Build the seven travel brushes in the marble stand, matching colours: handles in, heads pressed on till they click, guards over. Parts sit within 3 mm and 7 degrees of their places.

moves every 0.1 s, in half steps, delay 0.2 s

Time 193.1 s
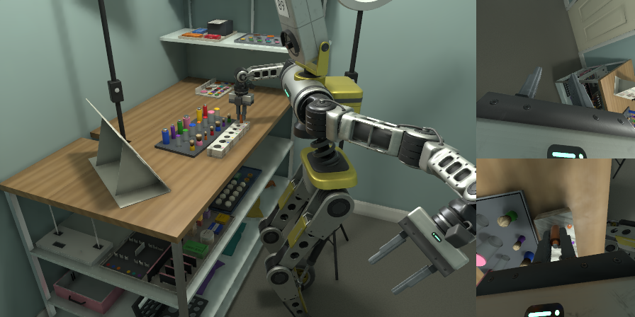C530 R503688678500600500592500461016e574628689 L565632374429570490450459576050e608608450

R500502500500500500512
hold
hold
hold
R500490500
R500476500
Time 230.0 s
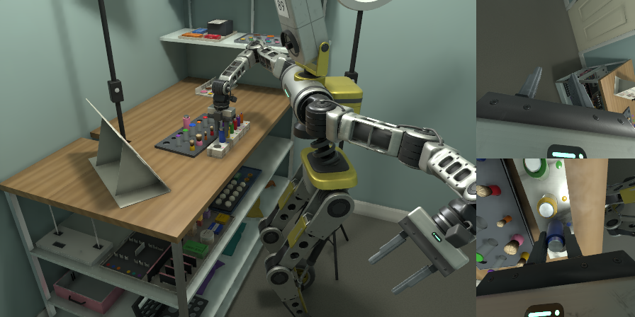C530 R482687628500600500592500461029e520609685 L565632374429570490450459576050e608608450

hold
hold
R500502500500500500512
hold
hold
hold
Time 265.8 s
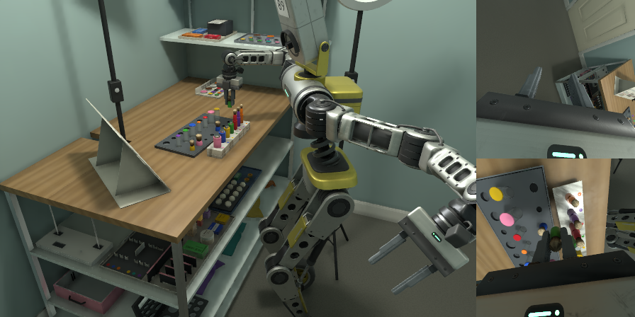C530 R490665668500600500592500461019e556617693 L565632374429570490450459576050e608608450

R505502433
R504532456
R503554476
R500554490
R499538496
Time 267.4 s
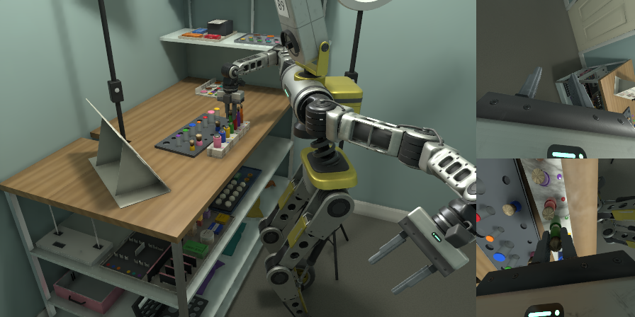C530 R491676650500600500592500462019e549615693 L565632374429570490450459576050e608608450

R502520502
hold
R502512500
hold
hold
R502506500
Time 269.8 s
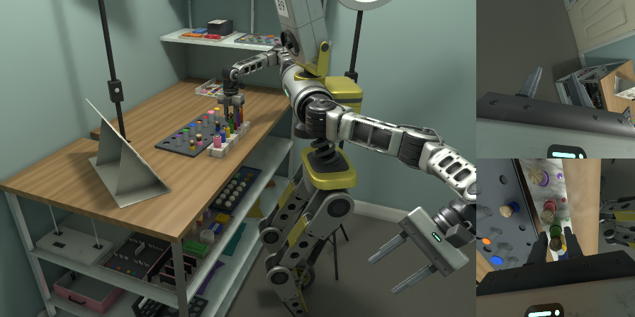C530 R491678650500600500592500462031e549615693 L565632374429570490450459576050e608608450

R489432493
R473442482
R456464470500500500506
R440494458e417474486 Le498500500
R427518449e405468475
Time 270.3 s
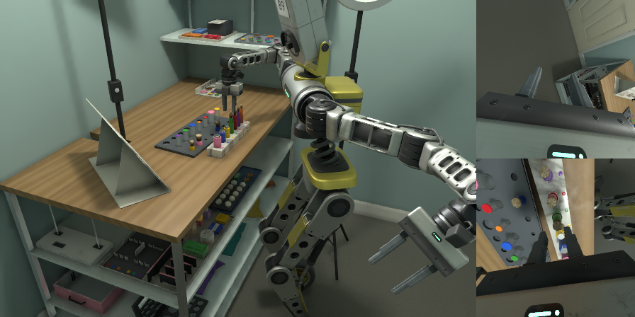C530 R487664647500600500592500462031e541613692 L566632374429570490450459576050e608608450

R422532448e405472468
R423538448e406488461
R424540446e412492456
R424540446
R427538449
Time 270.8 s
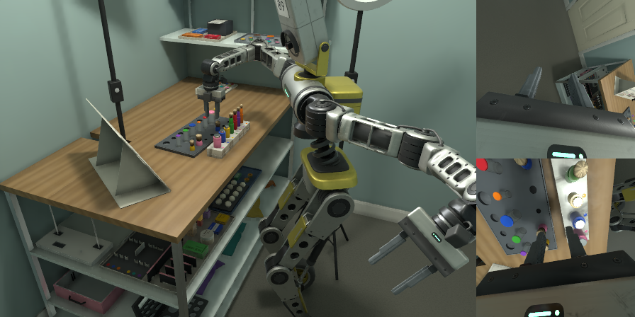C530 R467670633500600500592500462037e515607682 L565632374429570490450459576050e608608450

R435534453
R451526464
R468516478
R484508490
hold
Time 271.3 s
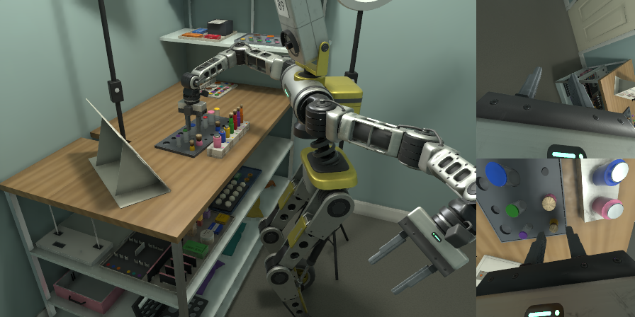C530 R451678621500600500592500462037e500608670 L565632374429570490450459576050e608608450

hold
hold
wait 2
R502502502
hold
hold
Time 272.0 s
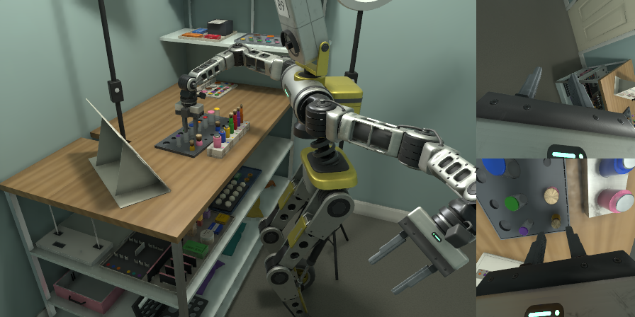C530 R449679620500600500592500462037e500608670 L565632374429570490450459576050e608608450

hold
R500512500
R500526500
R500542500
R500554500
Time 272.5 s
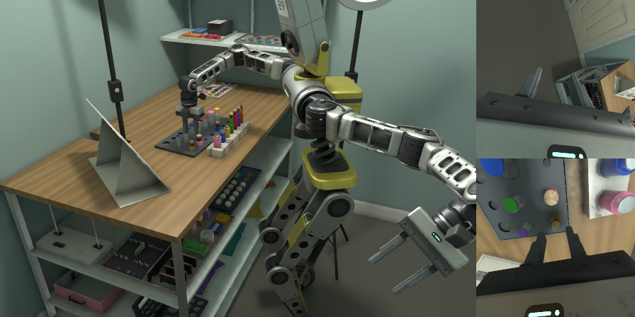C530 R450682621500600500592500462037e499610670 L565632374429570490450459576050e608608450

R500560500
R500558498
R500546498
R500530500
R500514500
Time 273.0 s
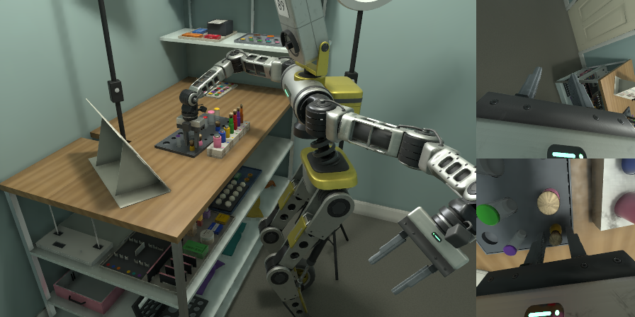C530 R450697621500600500592500462037e498616668 L565632374429570490450459576050e608608450

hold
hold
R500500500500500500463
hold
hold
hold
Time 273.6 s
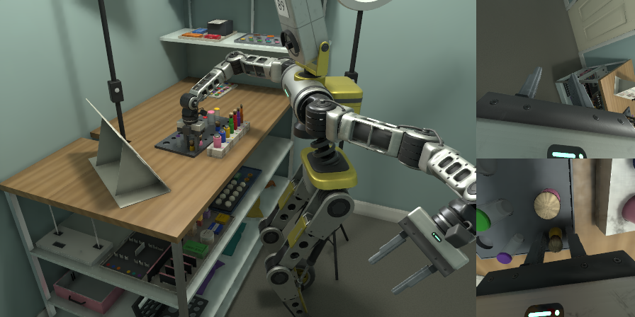C530 R450698620500600500592500462022e497617668 L565632374429570490450459576050e608608450

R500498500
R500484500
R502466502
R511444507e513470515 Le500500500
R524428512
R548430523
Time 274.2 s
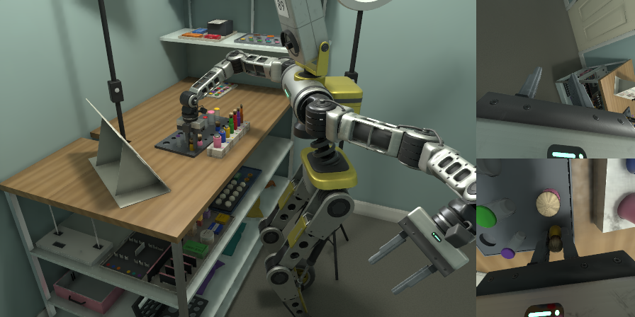C530 R450693621500600500592500462021e499613670 L565632374429570490450459576050e608608450

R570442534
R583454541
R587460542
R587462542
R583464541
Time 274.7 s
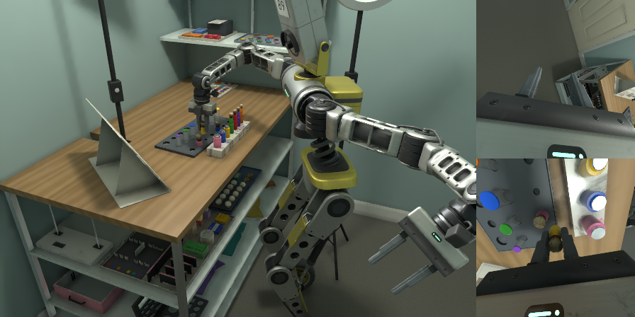C530 R467677629499600500592501462021e517609684 L565632374429570490450459576050e608608450

R572472535
R556484527
R533504518
R516520510
R505516503
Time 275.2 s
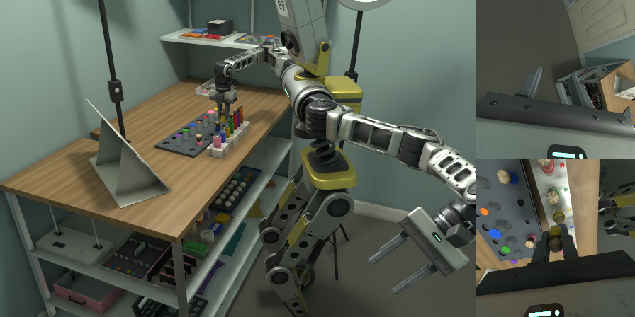C530 R486670639499600500592501462021e536612691 L565632374429570490450459576050e608608450

hold
hold
R500512500
R500522500
R500526500
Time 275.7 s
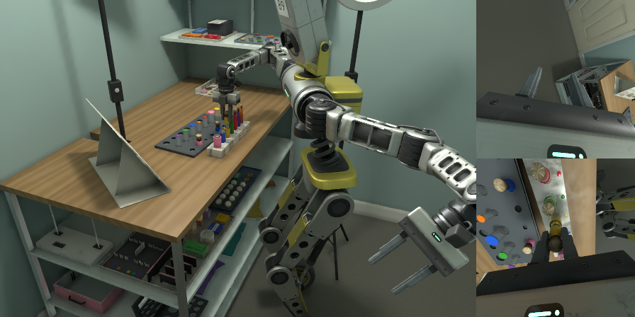C530 R487672639500600500592500462021e537612691 L565632374429570490450459576050e608608450

R500524500
R500522500
R502524500
R502522500
hold
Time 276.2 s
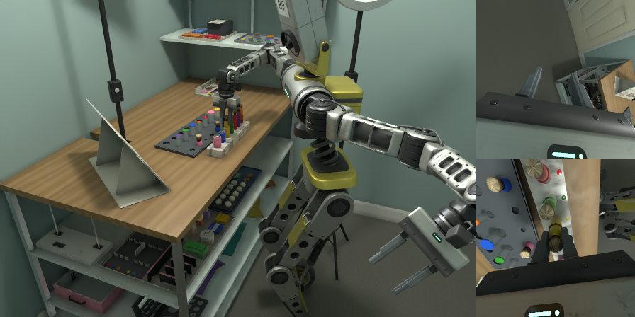C530 R487678639499600500592501462021e536613691 L566632374429570490450459576050e608608450

hold
R500508502
R500502502
R500496502
R502490500
R500490500
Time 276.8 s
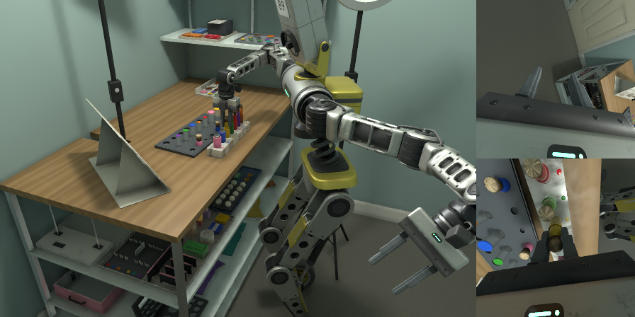C530 R487678639500600500592500462021e536613691 L565632374429570490450459576050e608608450

R500496500
hold
hold
R500506500
R500512500
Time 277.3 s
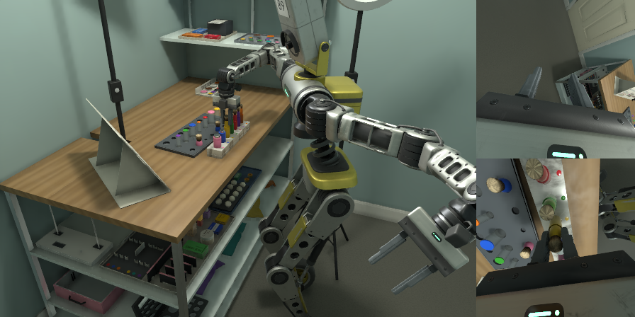C530 R487677639500600500592500462021e537613691 L565632374429570490450459576050e608608450

hold
R500502500500500500512
hold
hold
hold
hold
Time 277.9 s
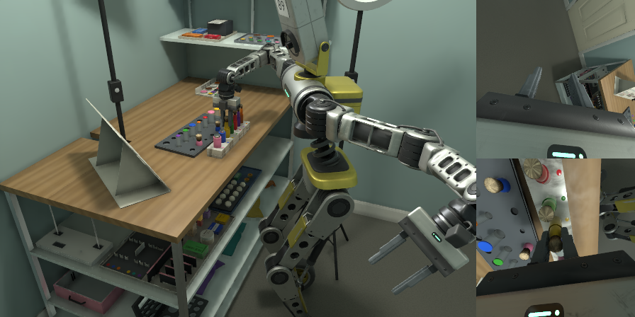C530 R487678639500600500592500462022e536613691 L565632374429570490450459576050e608608450

hold
R500498500
R500484500
R500466500
R500440502
R496422507
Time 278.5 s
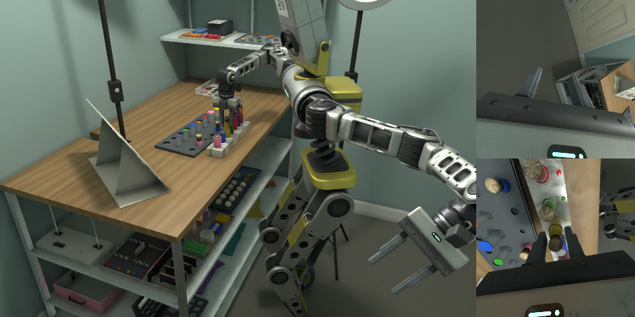C530 R487676639500600500592500462033e537613691 L565632374429570490450459576050e608608450

R491432523
R485456542500500498507
R475492564
R470522579
R469540585
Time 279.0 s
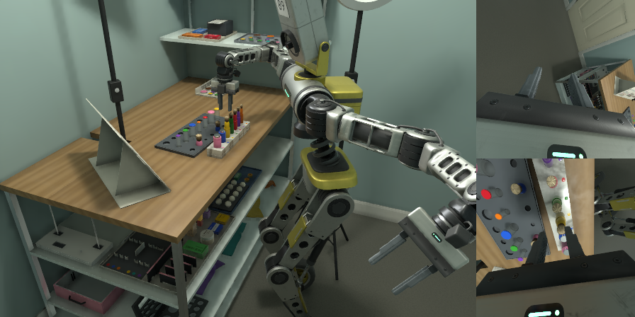C530 R484660646500600500592500462040e540612692 L565632374429570490450459576050e608608450

R469548585
R471552574
R479552559
R489548532
R495538511
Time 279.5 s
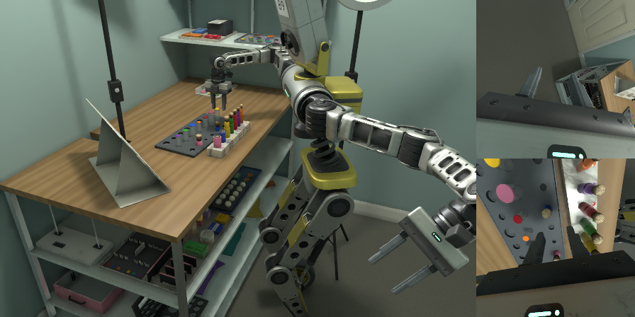C530 R476672668501600499592499462040e543614692 L565632374429570490450459576050e608608450

R498520500
hold
R500500500
hold
R500502500
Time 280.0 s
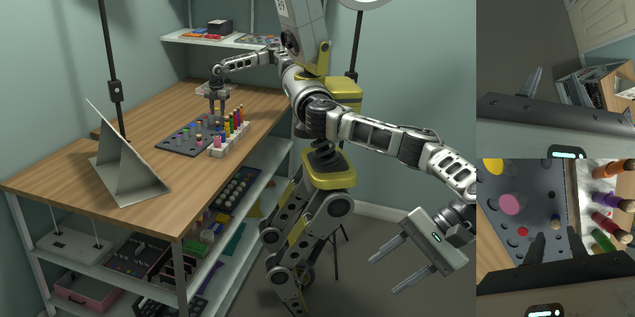C530 R475679670500600500592500462040e543614692 L565632374429570490450459576050e608608450

R500512500
R500524502
R500542502
R502556500
R502560500
R500558500
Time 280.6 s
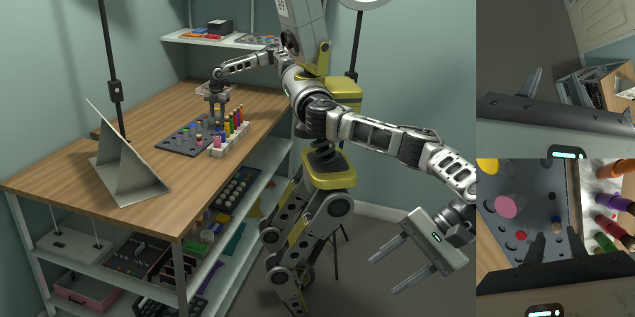C530 R475686671500600500592500462040e541614692 L565632374429570490450459576050e608608450

R500546500
R500530500
R500516500
hold
hold
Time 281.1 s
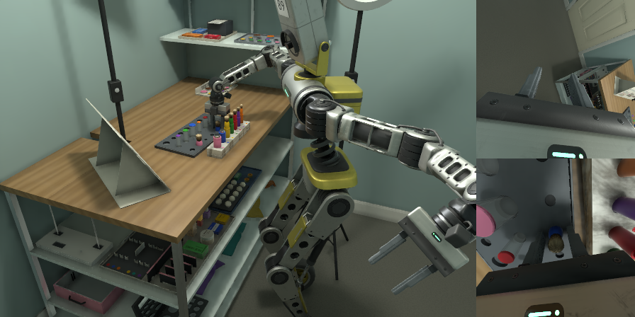C530 R475699671500600500592500461040e538616692 L565632374429570490450459576050e608608450

R500498500500500500460
hold
hold
hold
R500498500
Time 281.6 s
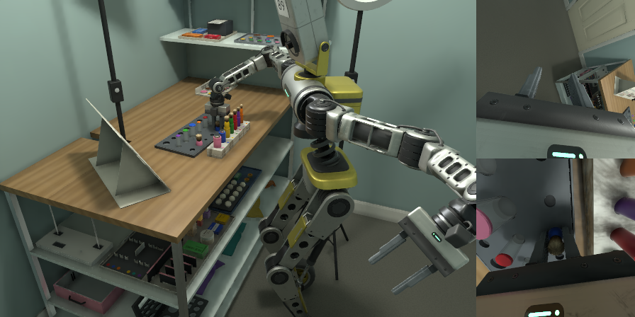C530 R475699671500600500592500461024e538616692 L565632374429570490450459576050e608608450

R500486500
R500468500
R500442498
R501422496
R501412486500500500500
R505410470
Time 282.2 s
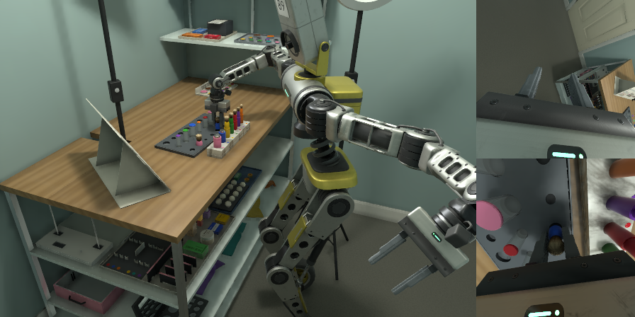C530 R475689670500600500592500462025e542614692 L565632374429570490450459576050e608608450

R509420449
R512434429
R513450415
R514460409
R515464407
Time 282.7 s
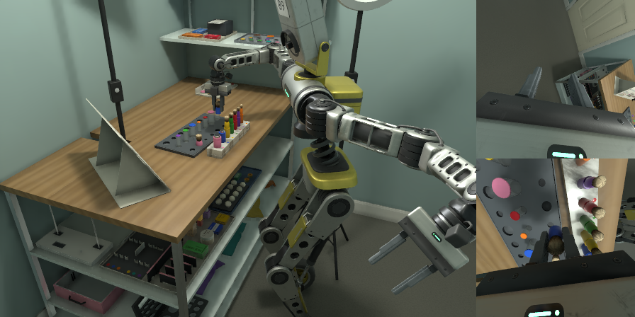C530 R477667657500600500592500462025e540613692 L565632374429570490450459576050e608608450

R514468409e450482485
R512484417e450480485
R511506431
R509536453
R504558472
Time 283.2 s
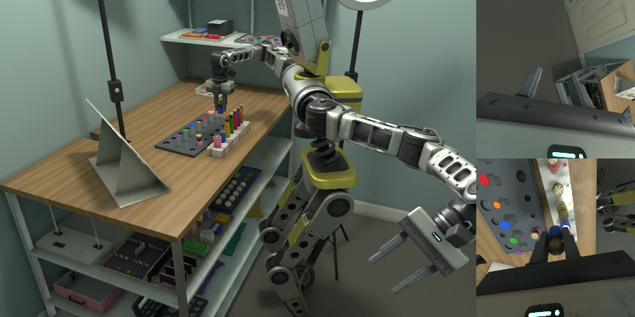C530 R481660633500600501592500462025e526609688 L565632374429570490450459576050e608608450

R501554488
R500538498
R500520500
hold
hold
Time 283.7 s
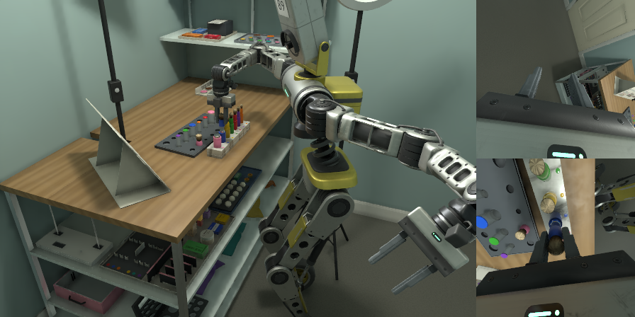C530 R482672628500600500592500462025e523612687 L565632374429570490450459576050e608608450

hold
R502510502
R501520504
R502524502
R500524500
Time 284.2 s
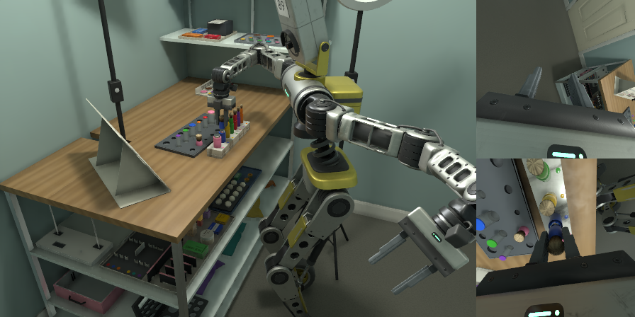C530 R482675628500600500592500462025e524612687 L565632374429570490450459576050e608608450

R500524500
R500524500
R502520500
hold
hold
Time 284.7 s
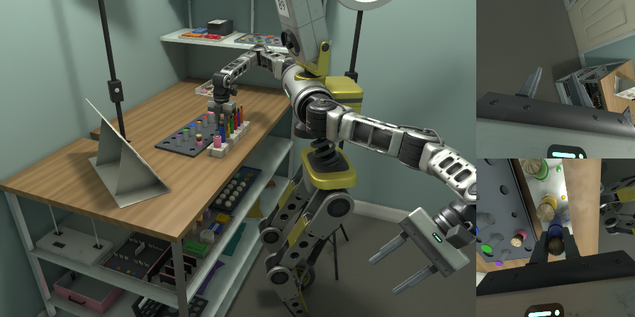C530 R482679628500600500592500462025e523613687 L566632374429570490450459576050e608608450

R502504502
R500498502
R500492500
R500486500
hold
hold
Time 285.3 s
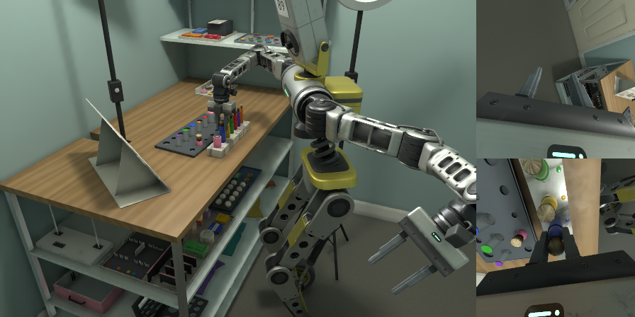C530 R482678628500600500592500462024e523613687 L565632374429570490450459576050e608608450

hold
R500506500
R500510500
R500508500
R500502500500500500512
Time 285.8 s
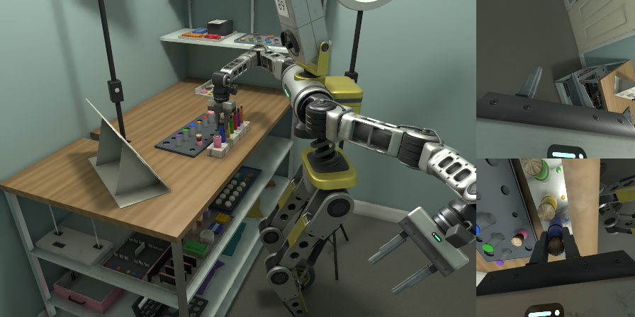C530 R482678628500600500592500462024e523613687 L565632374429570490450459576050e608608450

R500500500
hold
hold
R500498500
R500486500
R500470500
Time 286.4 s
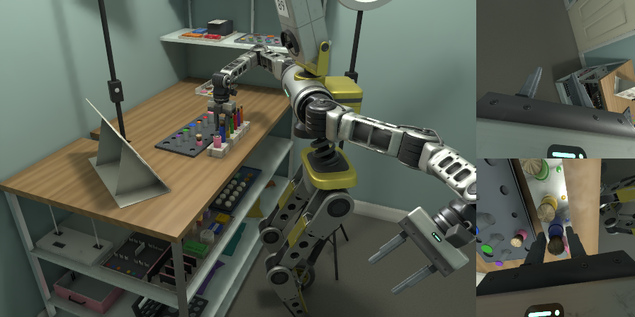C530 R482678628500600500592500462036e523613687 L565632374429570490450459576050e608608450

R500446500
R496430501
R483434502e495476497
R468452505500500500507
R449484509
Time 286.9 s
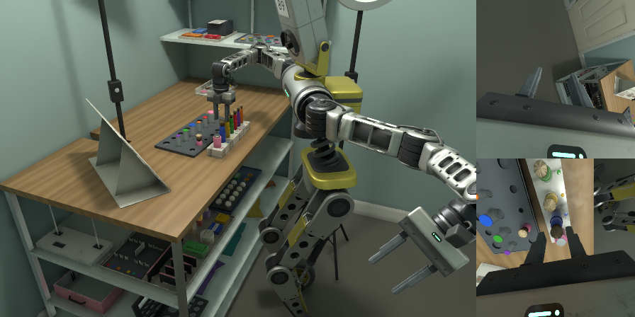C530 R481664629500600500592500462036e524609687 L565632374429570490450459576050e608608450

R432514511
R423538516
R423550516
R434556512
R451556509
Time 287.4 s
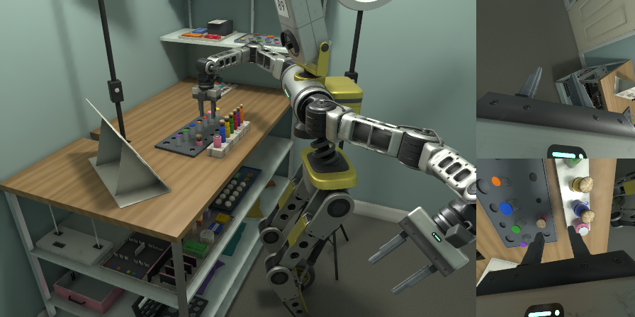C530 R463668632501600500592499462043e514610682 L565632374429570490450459576050e608608450

R474548506
R491536502
R498520500
hold
hold
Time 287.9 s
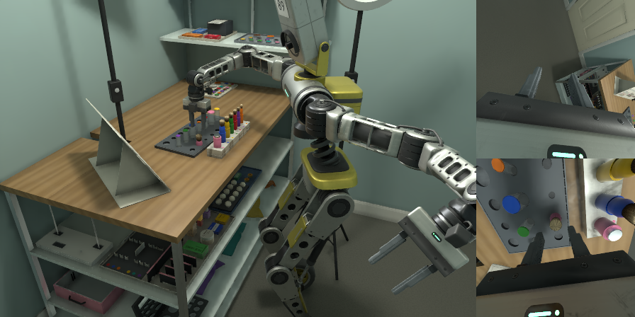C530 R456679633500600500592500462043e510613679 L565632374429570490450459576050e608608450

hold
R502510500
R502524500
R502542500
R500556500
R500562500e490516492
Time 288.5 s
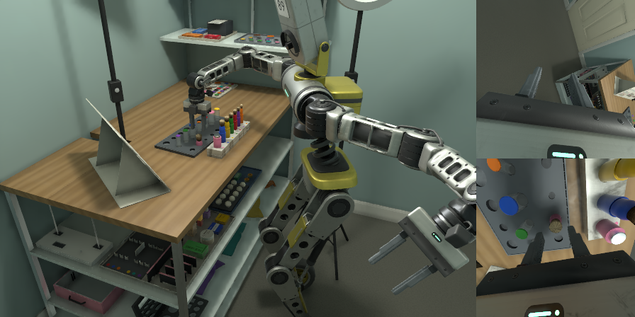C530 R456683633500600500592500462043e510615679 L565632374429570490450459576050e608608450

R500558500e490512492
R500544500
R500530500
R500516500
hold
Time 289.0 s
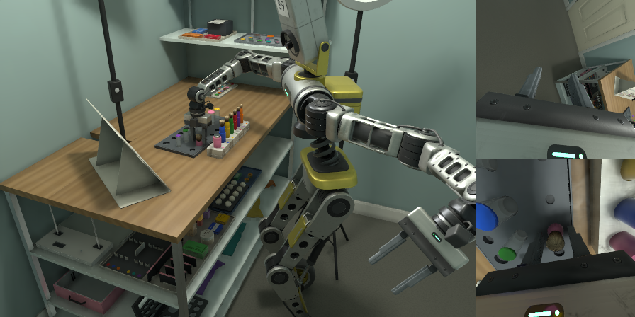C530 R456697633500600500592500462043e508619677 L565632374429570490450459576050e608608450

hold
R500498500500500500460
R500500500500500500460
R500500500500500500460
R500500500500500500490
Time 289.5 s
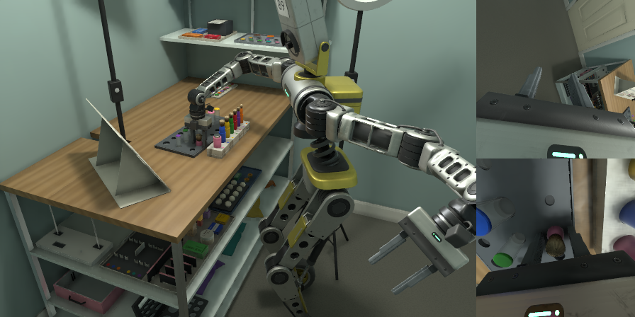C530 R456698633500600500592500462029e508619677 L565632374429570490450459576050e608608450

R500498500500500500490
R500486500500500500490
R500470500
R502448500
R505430497
R516420485
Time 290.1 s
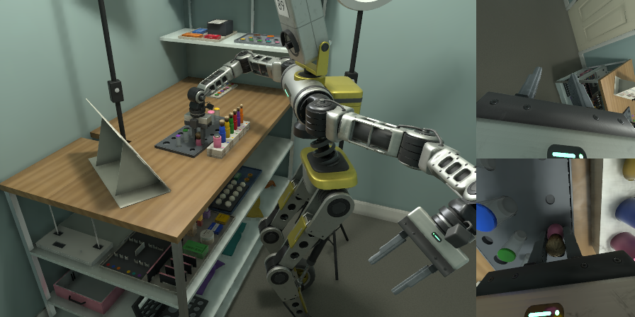C530 R456694633500600500592500462028e509617678 L565632374429570490450459576050e608608450

R530424474
R550440460
R562460450
R565478447
R560488450e493490494
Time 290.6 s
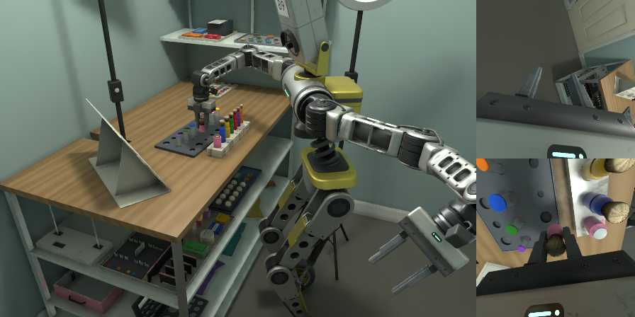C530 R465675626499600500592501462028e512612681 L565632374429570490450459576050e608608450

R545494463
R530498476
R515500489
hold
hold
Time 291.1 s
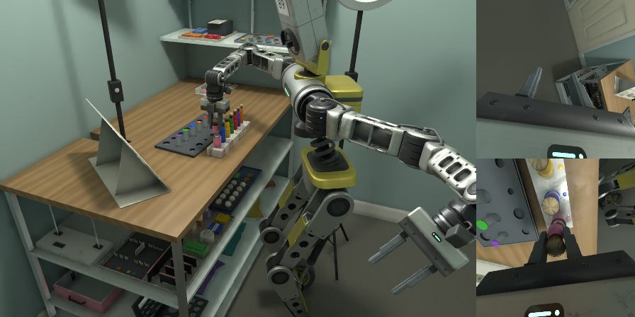C530 R477672616500600500592500462028e511610680 L565632374429570490450459576050e608608450

hold
R500510500
R500522500
R500526500
R500524500
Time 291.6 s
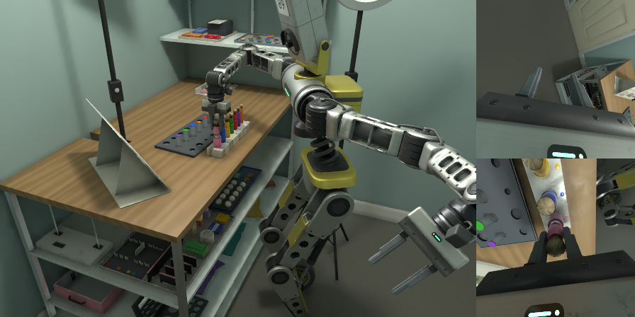C530 R477675616500600500592500462028e511611680 L565632374429570490450459576050e608608450

R500522500
R500524500
R502522502
hold
hold
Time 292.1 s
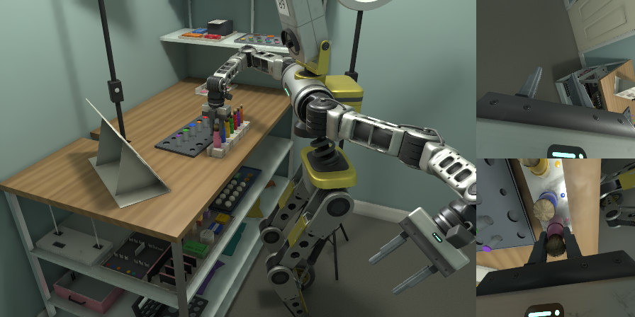C530 R477678616500600500592500462028e510613680 L566632374429570490450459576050e608608450

hold
R500508500
R500502500
R500496500
R502490500
R500490500
hold
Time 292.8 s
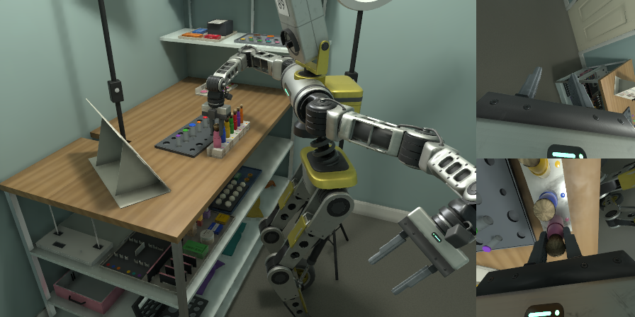C530 R477678616500600500592500462028e510613680 L565632374429570490450459576050e608608450

hold
hold
hold
R500504500
R500510500
hold
